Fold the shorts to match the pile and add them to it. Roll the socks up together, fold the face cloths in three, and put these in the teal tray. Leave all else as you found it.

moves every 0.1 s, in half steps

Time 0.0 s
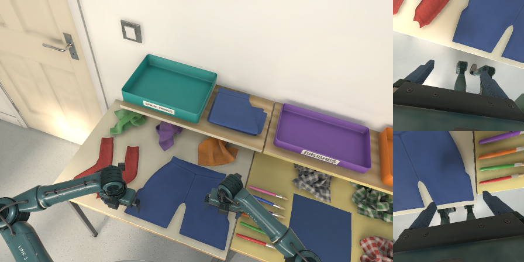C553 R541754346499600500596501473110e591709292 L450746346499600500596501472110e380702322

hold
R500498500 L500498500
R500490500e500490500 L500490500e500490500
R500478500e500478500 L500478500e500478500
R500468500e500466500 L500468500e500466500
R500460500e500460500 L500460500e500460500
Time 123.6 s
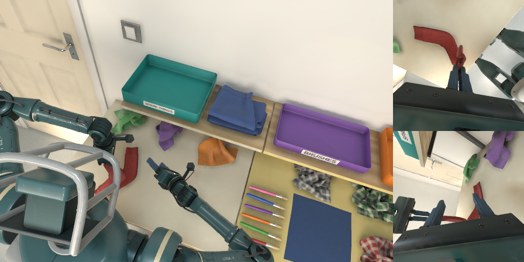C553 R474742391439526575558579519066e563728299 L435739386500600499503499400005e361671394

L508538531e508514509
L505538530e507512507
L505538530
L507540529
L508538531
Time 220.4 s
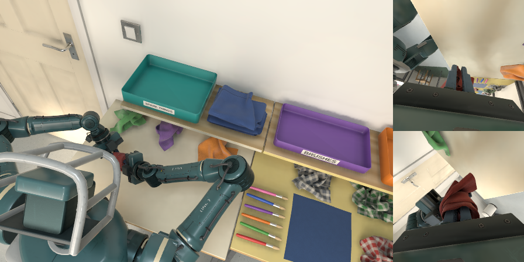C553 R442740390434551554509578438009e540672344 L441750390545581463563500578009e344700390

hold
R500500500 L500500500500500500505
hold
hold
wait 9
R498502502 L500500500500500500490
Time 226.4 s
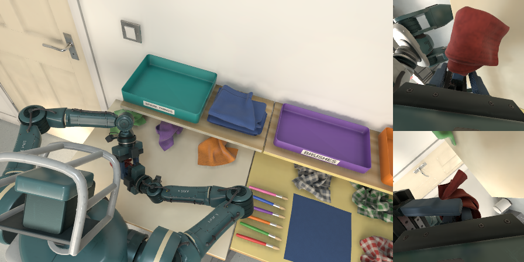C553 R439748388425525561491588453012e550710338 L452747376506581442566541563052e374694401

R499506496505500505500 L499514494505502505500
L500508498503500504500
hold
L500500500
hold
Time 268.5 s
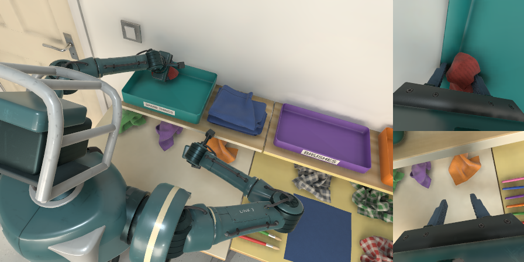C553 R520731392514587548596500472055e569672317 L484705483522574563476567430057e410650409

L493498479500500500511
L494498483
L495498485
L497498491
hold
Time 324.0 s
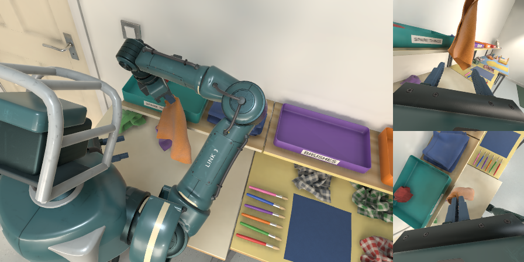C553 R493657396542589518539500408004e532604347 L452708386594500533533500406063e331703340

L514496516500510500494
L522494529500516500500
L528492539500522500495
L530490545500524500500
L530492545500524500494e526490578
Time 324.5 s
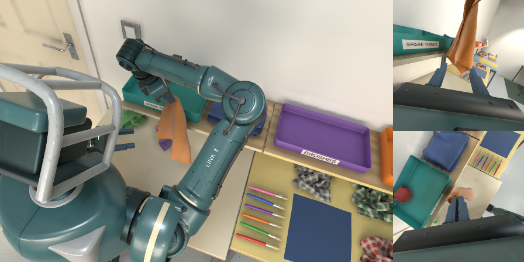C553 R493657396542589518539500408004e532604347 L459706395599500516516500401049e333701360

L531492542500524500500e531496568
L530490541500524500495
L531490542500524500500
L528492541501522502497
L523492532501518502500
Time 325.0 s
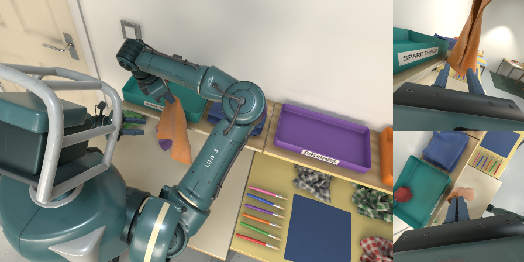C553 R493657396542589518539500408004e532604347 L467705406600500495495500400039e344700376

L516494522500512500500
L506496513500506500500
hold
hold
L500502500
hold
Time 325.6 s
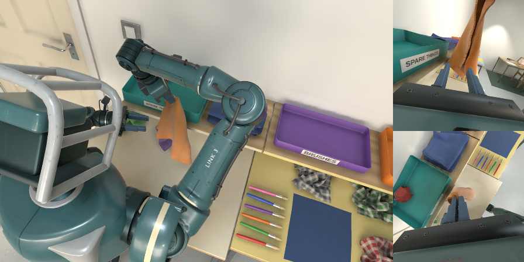C553 R492657396542589518539500408004e532604347 L468704408600500490490500400039e347700379

L505502503500502500500
L512502504500506500494
L519504506500510500500
L526506508500512500494
L528506508500512500500
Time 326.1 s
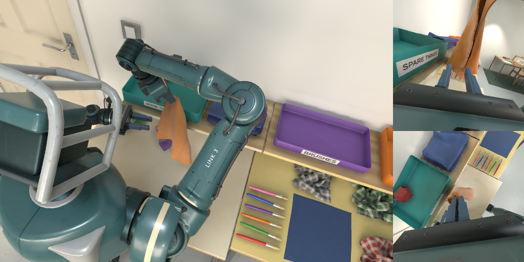C553 R493657396542589518539500408004e532604347 L472705410599500484484500401031e352701382

L530504503500510500500
L531502498e529502518
L532502494500502500500e523500513
L530500494
L529500493500502500500
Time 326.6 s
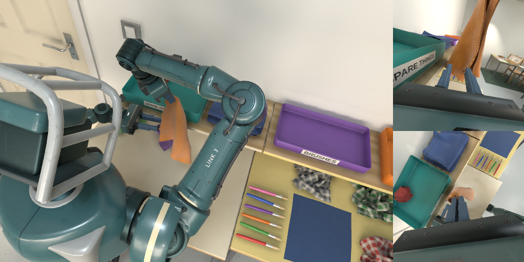C553 R492657396542589518539500408004e532604347 L480706409598500479479500402031e360703386

L523500494
L518500496
hold
L502500499
hold
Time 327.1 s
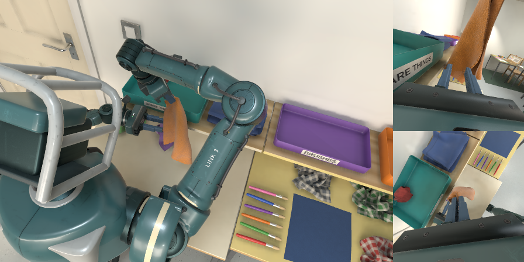C553 R493657396542589518539500408004e532604347 L484706408598500478478500402031e363703387

hold
hold
hold
hold
hold
L492502501500500500505
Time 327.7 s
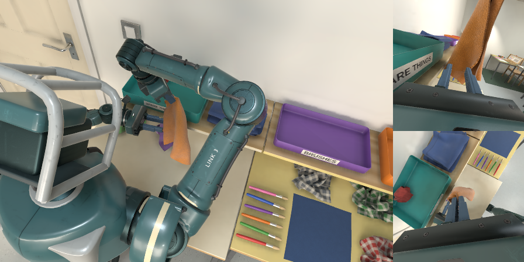C553 R493657396542589518539500408004e532604347 L484706408598500478478500402031e363703387

L483502499500500500510
R498500501500502500500 L479502499500502500500
L480502498500504500503
R500500500 L485502499500506500500
L493502498500506500500
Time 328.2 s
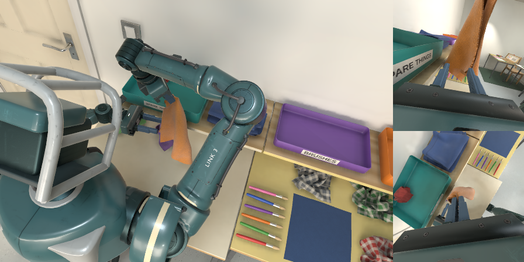C553 R492657396542589518538500408004e532604347 L480706408597500476476500403043e360703386

L503500497
L513500496500504500500
L517500494
L518500496
L510500499
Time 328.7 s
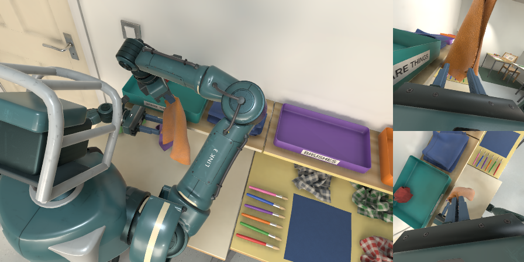C553 R492657396542589518538500408004e532604347 L482707407596500473473500404043e363703387

hold
hold
hold
hold
hold
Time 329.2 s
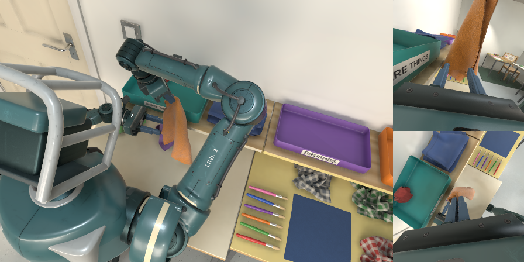C553 R492657396542589518538500408004e532604347 L483707407596500473473500404043e363703387

hold
L498500501
L491500503e492494503
L481500506e485494501
L473500509e482494497
L472500509e481496494
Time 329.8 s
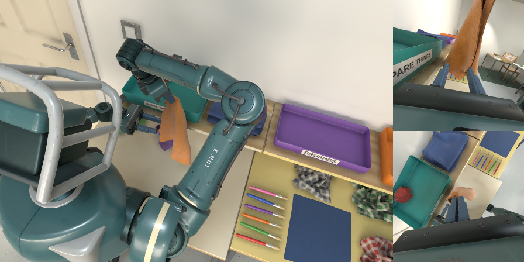C553 R492657396542589518538500408004e532604347 L478707408596500473473500404043e361702387

L473500509e483496493
L475500508e484496495
L485500505e491496497
Le497498499
hold
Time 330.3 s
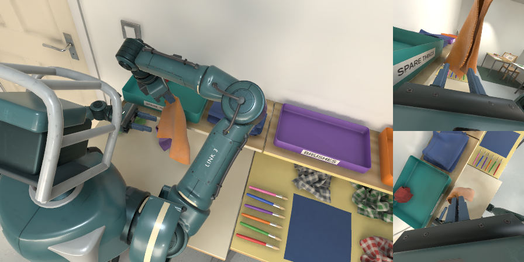C553 R492657396542589518538500408004e532603347 L474707409596500473473499404043e357701386

hold
hold
hold
hold
hold
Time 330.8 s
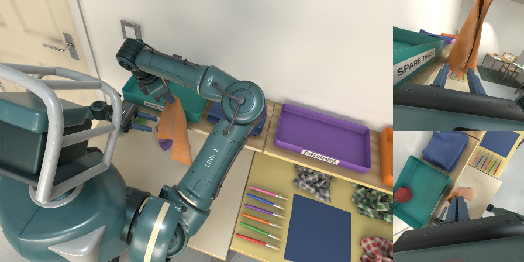C553 R492657396542589518538500408004e532604347 L474707409596500473473499404043e357701386

hold
hold
hold
hold
hold
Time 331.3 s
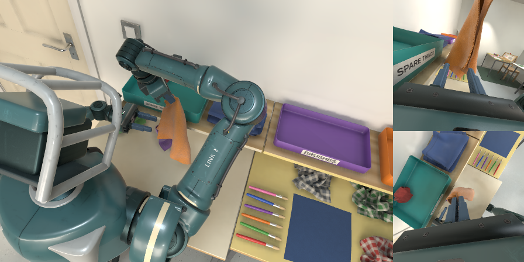C553 R492657396542589518538500408004e532604347 L474707409596500473473500404043e357701386

hold
L508500497
L518502496
L523502494
L525500494
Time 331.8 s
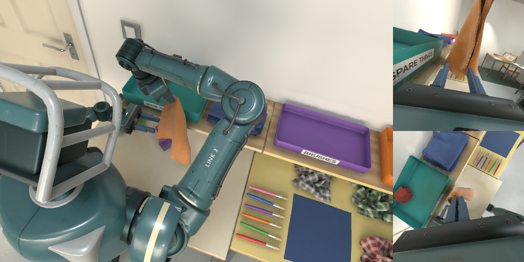C553 R492657396542589518538500408004e532604347 L478707409596500473473500404043e360702386

L523500494
L523500492
L519500494
L515500495
L510500499
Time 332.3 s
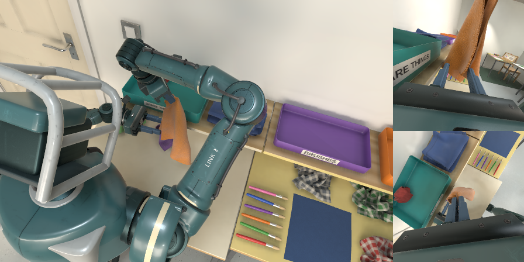C553 R492657396542589518538500408004e532604347 L483707407596500473473500404043e364703387

L504500499
hold
hold
hold
hold
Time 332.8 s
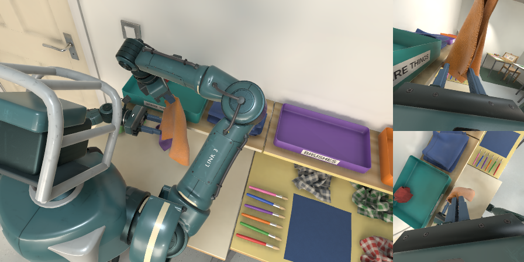C553 R492657396542589518538500408004e532604347 L483707407596500473473500404043e364703387

hold
hold
hold
hold
hold
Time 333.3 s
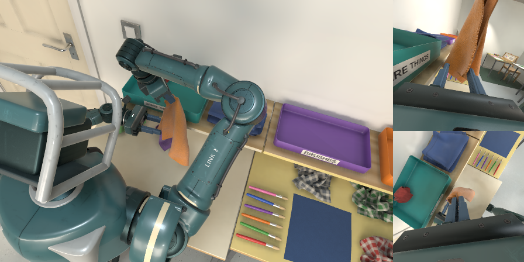C553 R492657396542589518538500408004e532604347 L483707407596500473473500404043e364703387

L500500500500500500492
L502500499
L502500499500500500483
L503500497
L503498497500500500479
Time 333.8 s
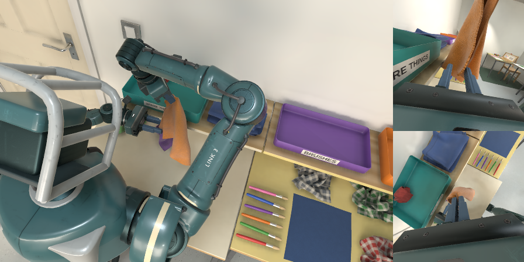C553 R492657396542589518538500408004e532604347 L484707407596500473473500404025e364704387

hold
L502500499500500500489
L501500497
L503500497500500500495
hold
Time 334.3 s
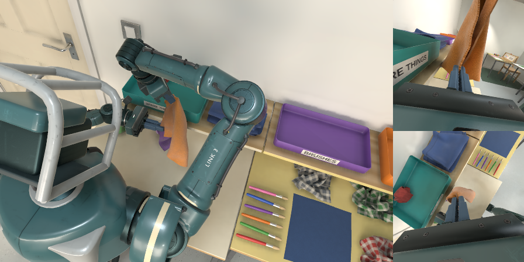C553 R492657396542589518538500408004e532604347 L484707406596500473473500404003e364704387

L502500499
L502500499
hold
L502500499500500500490
hold
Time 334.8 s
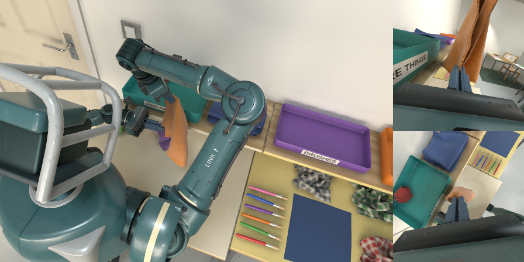C553 R492657396542589518538500408004e532604347 L485707406596500473473500404003e365704387

hold
hold
hold
hold
hold
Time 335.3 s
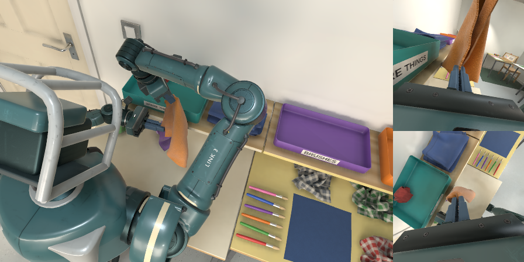C553 R492657396542589518538500408004e532604347 L485707406596500473473500404003e365704387

hold
hold
hold
hold
R500498500499494498500 L494496502503500501500e490488509
R500496500499488496500 L489492504506498504500e483480512
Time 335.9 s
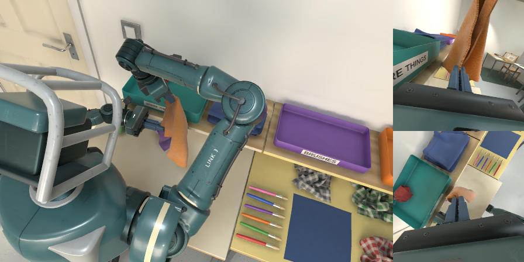C553 R492657396543589518541499409004e532604347 L484706406596501474474501404003e364703388

R501492502498482494500 L484486508508498510500
R501490504497478492500 L480484509508496512500
R503492503497474491500 L476480510511496513500
R503492503496470489500 L474478511513496513500
R501490504498468488500e503494491 L472476511513496515500
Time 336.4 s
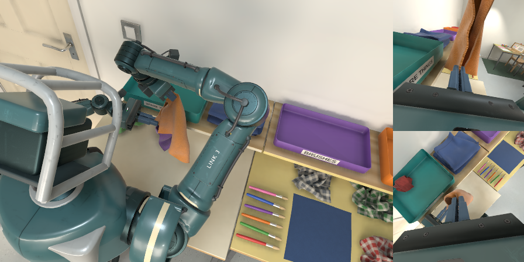C553 R493655397544586526560493421004e533603346 L478701409596514478477507403003e357693392

R501490504496468489500e503492489 L472476511511496515500
R501490504496468489500 L474474511511496515500
R504490505496468489500 L476474510513494515500
R504490505498468488500 L476474510513494515500
R501490504496470489500 L476472510511496515500
